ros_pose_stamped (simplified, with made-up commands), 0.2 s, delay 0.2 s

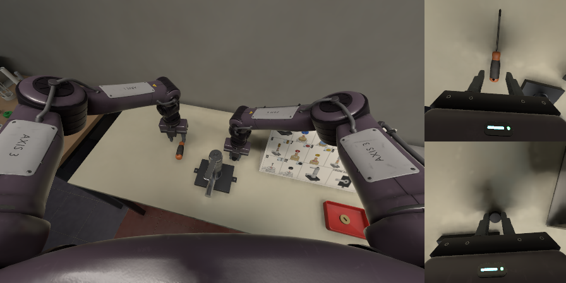R 533 -111 16, -1 0 -100, -25 -97 0, 26. L 585 161 97, 0 0 -100, -7 -100 0, 48. Base. Head 0 55. Camera 130 0 735, 57 0 -82, 0 -100 0
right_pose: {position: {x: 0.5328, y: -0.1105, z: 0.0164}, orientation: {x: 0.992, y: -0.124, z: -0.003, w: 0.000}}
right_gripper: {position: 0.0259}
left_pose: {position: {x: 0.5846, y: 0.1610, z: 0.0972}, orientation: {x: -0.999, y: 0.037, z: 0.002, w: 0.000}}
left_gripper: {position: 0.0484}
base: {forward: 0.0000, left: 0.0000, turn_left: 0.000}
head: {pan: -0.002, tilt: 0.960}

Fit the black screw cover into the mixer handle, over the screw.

right_pose: {position: {x: 0.5296, y: -0.1059, z: 0.0790}, orientation: {x: 0.992, y: -0.124, z: -0.002, w: 0.000}}
right_gripper: {position: 0.0000}
left_pose: {position: {x: 0.5846, y: 0.1609, z: 0.0973}, orientation: {x: -0.999, y: 0.037, z: 0.002, w: 0.001}}
base: {forward: 0.0000, left: 0.0001, turn_left: 0.000}
